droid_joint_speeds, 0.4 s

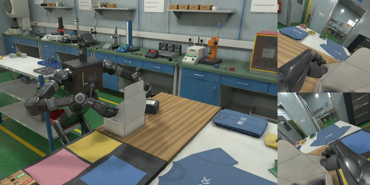R joints 57 62 -51 113 52 -35 99, 563 -181 1036, 32 84 -44, 93 -36 0, 0, tips 15 41 123, 21 55 125, 4 56 125, -13 57 122, -28 53 110. L joints 45 50 -37 123 32 -56 111, 543 141 1038, 43 -79 -44, -88 -48 0, 0, tips 15 -38 124, 21 -52 125, 4 -53 125, -13 -54 122, -28 -51 110. Torso joints 266. Base. Camera 1515 -1076 1659, -61 71 -36, 76 65 1

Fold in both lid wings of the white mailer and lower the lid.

[-0.20, -0.16, 0.18, 0.36, -0.85, -0.66, 0.79, 0.99, 0.000, 0.000, 0.000, 0.000, 0.000, 0.000, 0.000, 0.000, 0.000, 0.000, 0.000, 0.000, 0.000, 0.000, 0.000, 0.02, -0.28, -0.12, 0.23, -0.62, -0.71, 0.43, 1.00, 0.000, 0.000, 0.000, 0.000, 0.000, 0.000, 0.000, 0.001, -0.003, 0.000, 0.000, 0.000, 0.001, 0.003, -0.001, -0.001, 0.000, 0.000, 0.000]
